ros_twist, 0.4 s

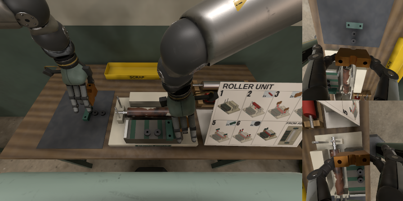R 329 -111 162, 0 -27 -96, -100 0 0, 73, tips 0 -47 145, 23 78 145, 0 43 147, -23 78 145. L 440 255 163, 0 0 -100, 100 0 0, 73, tips 0 47 145, 23 -84 143, 0 -44 147, -23 -78 145. Base. Head 0 55. Camera 126 2 558, 57 0 -82, 0 -100 0

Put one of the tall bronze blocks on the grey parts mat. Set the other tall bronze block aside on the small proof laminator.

right_twist: {linear: {x: -0.011, y: 0.008, z: -0.120}, angular: {x: 0.00, y: 0.00, z: 0.00}}
right_gripper: {position: 0.058}
right_thumb: {thumb_x: 0.000, thumb_y: 0.000, thumb_z: 0.000}
right_index: {index_x: 0.000, index_y: 0.000, index_z: 0.000}
right_middle: {middle_x: 0.000, middle_y: 0.000, middle_z: 0.000}
right_ring: {ring_x: 0.000, ring_y: 0.000, ring_z: 0.000}
left_twist: {linear: {x: 0.008, y: 0.171, z: -0.151}, angular: {x: 0.00, y: 0.00, z: 0.00}}
left_gripper: {position: 0.058}
left_thumb: {thumb_x: 0.000, thumb_y: -0.027, thumb_z: -0.014}
left_index: {index_x: 0.000, index_y: 0.000, index_z: 0.000}
left_middle: {middle_x: 0.000, middle_y: 0.032, middle_z: -0.029}
left_ring: {ring_x: 0.000, ring_y: 0.000, ring_z: 0.000}
cmd_vel: {linear: {x: 0.000, y: 0.000}, angular: {z: 0.000}}
head: {pan: 0.00, tilt: 0.00}
